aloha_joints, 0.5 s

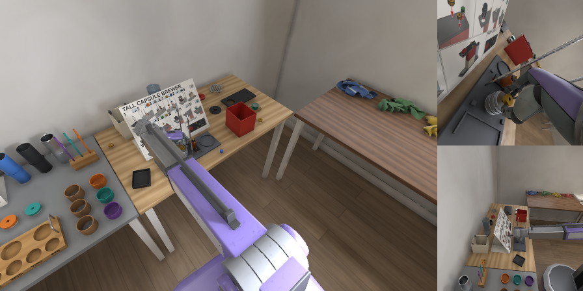R joints -3 77 242 -45 -95 91, 718 -99 77, -27 -15 -95, 2 -99 14, 26, tips 13 27 122, 23 67 123, 6 68 123, -8 28 66, -17 31 57. Torso joints 717. Base. Camera 22 129 894, 55 -36 -75, -55 -84 0
[-0.056, 1.347, 0.242, -0.777, -1.653, 1.587, 0.27, 0.013, 0.027, 0.122, 0.023, 0.067, 0.123, 0.006, 0.068, 0.123, -0.008, 0.028, 0.066, -0.017, 0.031, 0.057, 0.717, 0.000, 0.000, 0.000]

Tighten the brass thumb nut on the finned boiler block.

[-0.015, 1.293, 0.109, -0.836, -0.868, 0.928, 0.31, 0.014, 0.025, 0.122, 0.023, 0.070, 0.123, 0.006, 0.070, 0.123, -0.008, 0.030, 0.071, -0.017, 0.031, 0.064, 0.717, 0.000, 0.000, 0.000]
